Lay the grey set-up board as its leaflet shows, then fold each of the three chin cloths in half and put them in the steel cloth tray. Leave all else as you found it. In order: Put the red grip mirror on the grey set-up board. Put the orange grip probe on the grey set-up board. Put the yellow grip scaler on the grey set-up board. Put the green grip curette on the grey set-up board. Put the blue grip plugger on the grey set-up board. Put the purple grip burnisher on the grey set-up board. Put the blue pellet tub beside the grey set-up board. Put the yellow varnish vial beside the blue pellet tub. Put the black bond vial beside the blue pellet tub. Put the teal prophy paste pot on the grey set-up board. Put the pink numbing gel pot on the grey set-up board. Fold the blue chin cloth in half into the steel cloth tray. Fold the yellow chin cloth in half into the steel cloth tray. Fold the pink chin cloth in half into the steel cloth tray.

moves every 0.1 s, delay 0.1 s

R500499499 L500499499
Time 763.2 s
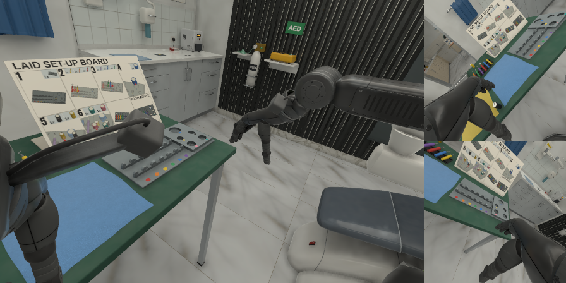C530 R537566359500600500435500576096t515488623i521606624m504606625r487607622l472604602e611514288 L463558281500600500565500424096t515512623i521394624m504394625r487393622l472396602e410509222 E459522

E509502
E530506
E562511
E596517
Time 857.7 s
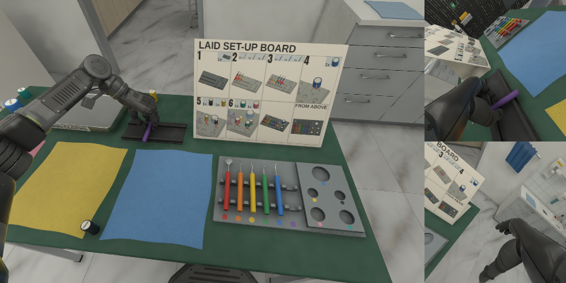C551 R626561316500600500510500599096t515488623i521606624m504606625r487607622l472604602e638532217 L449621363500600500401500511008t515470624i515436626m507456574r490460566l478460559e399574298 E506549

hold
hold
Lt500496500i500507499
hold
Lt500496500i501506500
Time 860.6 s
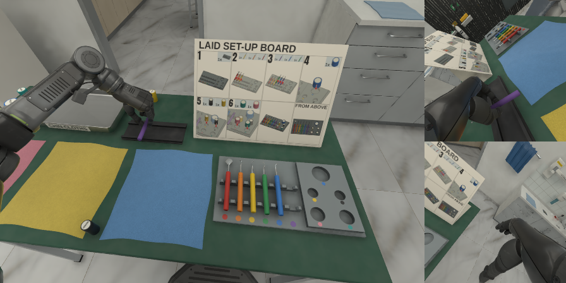C551 R626561316500600500510500599096t515488623i521606624m504606625r487607622l472604602e638532217 L449613359500600500401500511001t515465624i516443625m507455563r490457556l478458551e395572296 E506549

hold
hold
L502498495
L505498489
L511498478
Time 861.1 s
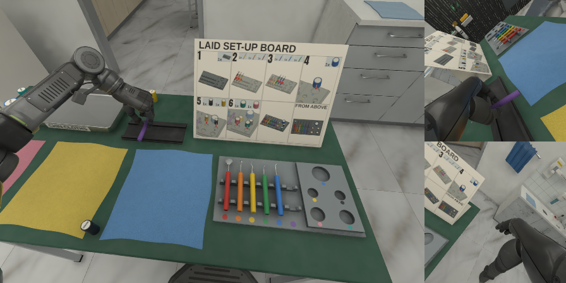C551 R626561316500600500510500599096t515488623i521606624m504606625r487607622l472604602e638532217 L449613358500600500401500511001t515465624i516443625m507455563r490457556l478458551e394572295 E506549

L516497469e485499486
L519497464e485498485
L520496463e486498485
L521497462
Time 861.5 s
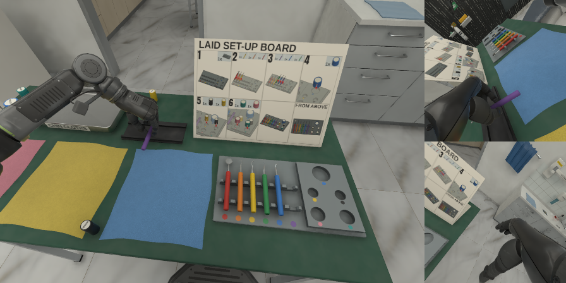C551 R626561316500600500510500599096t515488623i521606624m504606625r487607622l472604602e638532217 L455612347500600500401500511001t515465624i516443625m507455563r490457556l478458551e389572290 E506549

L520498462
L520497463500501499500
L520497464
L523497467
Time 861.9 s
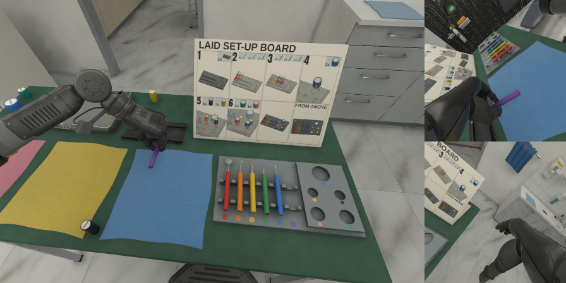C551 R626561316500600500510500599096t515488623i521606624m504606625r487607622l472604602e638532217 L464611331500600501401500511001t515465624i516443625m507455563r490457556l478458551e385572285 E506549

L526498472
L532499479
L538499486
L541500490499500500500
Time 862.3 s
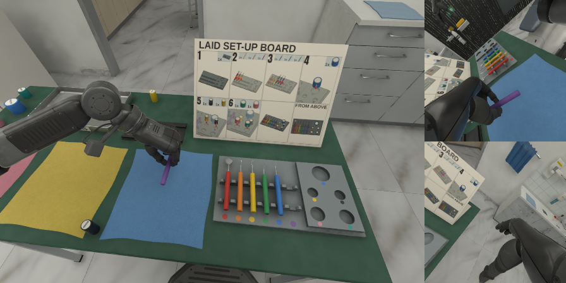C551 R626561316500600500510500599096t515488623i521606624m504606625r487607622l472604602e638532217 L475611320500600501401500511001t515465624i516443625m507455563r490457556l478458551e386574286 E506549

L542500491e527507525
L541500491
L540499491
L541499491
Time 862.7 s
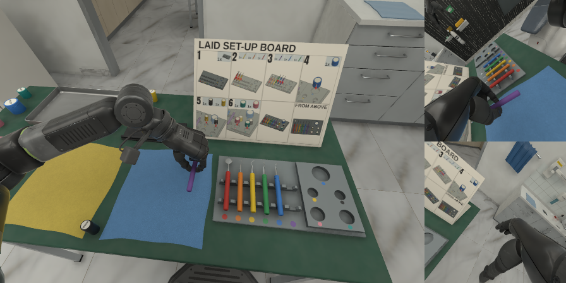C551 R626561316500600500510500599096t515488623i521606624m504606625r487607622l472604602e638532217 L493611315500600500401500511001t515465624i516443625m507455563r490457556l478458551e397577296 E506549

L541500491
L541500491
L540500491
L540499491
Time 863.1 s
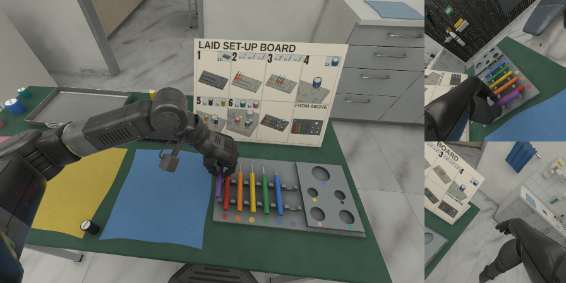C551 R626561316500600500510500599096t515488623i521606624m504606625r487607622l472604602e638532217 L510611311500600500401500511001t515465624i516443625m507455563r490457556l478458551e412580304 E506549

L540499491
L540499491
L541500491500499499500
L540500491
